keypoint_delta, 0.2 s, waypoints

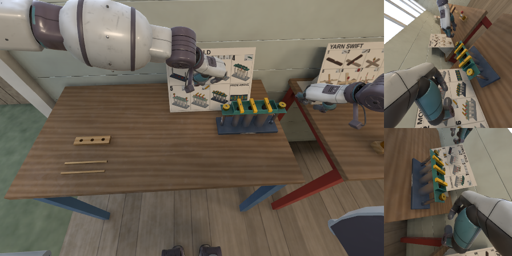R 489 520 479, 31 88 36, -75 0 67, 8, tips 24 38 133, 26 78 135, 9 54 93. L 60 454 540, -12 89 44, -96 1 -29, 9, tips 24 -38 134, 26 -79 135, 9 -54 92. Base. Head -3 55. Camera 694, 0 82 57, 100 0 0

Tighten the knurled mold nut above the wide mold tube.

R500500500498500503504500497t500500500i500500500m500500499 L491498502493497502493498503t500500500i500500500m500500501 B500500500 E500500
